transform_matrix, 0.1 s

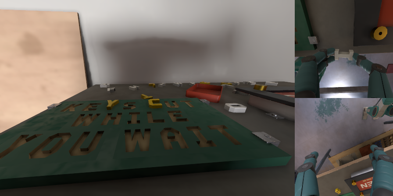R 287 -495 155, 0 -1 -100, 0 100 -1, 126, tips 0 -75 146, 12 74 147, -12 74 147. L 374 -204 65, 0 -1 -100, 32 -95 1, 42, tips 0 30 145, 12 -29 147, -12 -29 146. Base. Camera 184 31 133, 88 32 -34, 34 -94 0
right matrix: -1.000 0.000 -0.004 0.287 0.000 1.000 -0.009 -0.495 0.004 -0.009 -1.000 0.155; gripper: 0.126; thumb: 0.000 -0.075 0.146; index: 0.012 0.074 0.147; middle: -0.012 0.074 0.147
left matrix: 0.948 0.319 -0.001 0.374 0.319 -0.948 -0.009 -0.204 -0.004 0.008 -1.000 0.065; gripper: 0.042; thumb: 0.000 0.030 0.145; index: 0.012 -0.029 0.147; middle: -0.012 -0.029 0.146
base: 0.000 0.000 0.000

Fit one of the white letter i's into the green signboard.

left matrix: 0.986 0.168 -0.002 0.371 0.168 -0.986 -0.008 -0.182 -0.003 0.007 -1.000 0.092; gripper: 0.027; thumb: 0.000 0.016 0.141; index: 0.012 -0.018 0.145; middle: -0.012 -0.019 0.144
